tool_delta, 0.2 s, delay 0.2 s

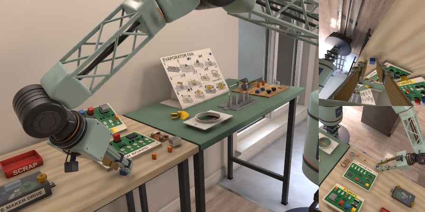R -155 404 683, 30 75 59, -89 0 45, 38. Base. Camera 446, -3 31 95, 100 8 0

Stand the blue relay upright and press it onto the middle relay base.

R508500509500500500500 B500500500
